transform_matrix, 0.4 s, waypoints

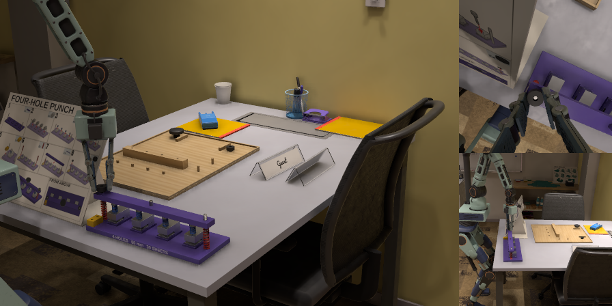R 301 -144 119, -1 0 -100, 72 -69 0, 25. Base. Camera -712 -1403 762, 72 60 -34, 63 -78 -2
matrix: 0.694 0.720 -0.007 0.301 0.720 -0.694 -0.002 -0.144 -0.006 -0.003 -1.000 0.119; gripper: 0.025
base: 0.000 0.000 0.000

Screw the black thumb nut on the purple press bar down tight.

matrix: 0.693 0.721 -0.006 0.301 0.721 -0.693 -0.002 -0.144 -0.006 -0.003 -1.000 0.119; gripper: 0.036
